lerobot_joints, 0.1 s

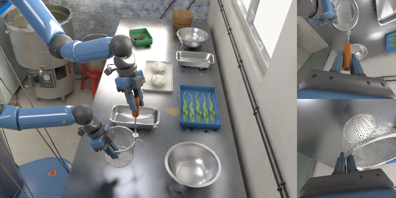R joints -9 0 93 -7 -64 20, 546 -170 894, 50 -4 -87, 16 99 5, 10. L joints -31 40 76 3 -97 -7, 624 -119 1114, 27 -21 -94, 62 79 0, 26. Torso joints 804. Base. Camera 690 -899 1796, -2 77 -64, 100 7 4
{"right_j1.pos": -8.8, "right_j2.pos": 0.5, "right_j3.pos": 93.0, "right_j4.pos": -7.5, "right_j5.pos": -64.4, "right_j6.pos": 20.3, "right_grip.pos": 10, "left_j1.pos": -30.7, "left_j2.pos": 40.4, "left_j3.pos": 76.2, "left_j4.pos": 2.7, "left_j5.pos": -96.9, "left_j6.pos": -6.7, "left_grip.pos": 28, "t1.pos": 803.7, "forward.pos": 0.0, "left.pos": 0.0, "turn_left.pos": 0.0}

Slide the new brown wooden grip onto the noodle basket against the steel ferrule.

{"right_j1.pos": -9.1, "right_j2.pos": 0.7, "right_j3.pos": 92.8, "right_j4.pos": -8.2, "right_j5.pos": -64.7, "right_j6.pos": 20.5, "right_grip.pos": 0, "left_j1.pos": -30.6, "left_j2.pos": 40.0, "left_j3.pos": 75.8, "left_j4.pos": 2.7, "left_j5.pos": -96.1, "left_j6.pos": -6.8, "left_grip.pos": 0, "t1.pos": 803.5, "forward.pos": 0.0, "left.pos": 0.0, "turn_left.pos": 0.0}
